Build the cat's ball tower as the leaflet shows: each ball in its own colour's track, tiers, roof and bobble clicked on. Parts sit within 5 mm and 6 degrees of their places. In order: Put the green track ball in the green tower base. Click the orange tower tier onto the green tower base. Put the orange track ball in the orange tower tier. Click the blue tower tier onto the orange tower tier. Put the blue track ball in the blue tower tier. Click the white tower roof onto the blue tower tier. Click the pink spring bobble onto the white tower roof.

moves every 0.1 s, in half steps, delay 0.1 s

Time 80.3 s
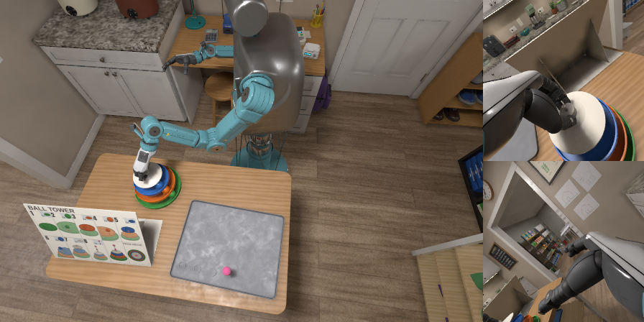C562 R407710493470500405405497530096t515488623i521606624m504606625e512729552 L389725359478597505524500597022t515473624i521436625m504436625e462723395

L500512500
L500512500
L500514500
L500520500
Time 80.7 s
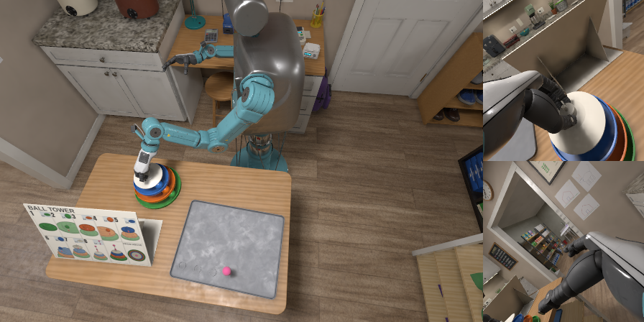C562 R407710493470500405405497530096t515488623i521606624m504606625e512729552 L389727359477597505525501597021t516473624i522436625m504437625e463724395

L500524500
L500528500
L500532500t501475492
L500536500
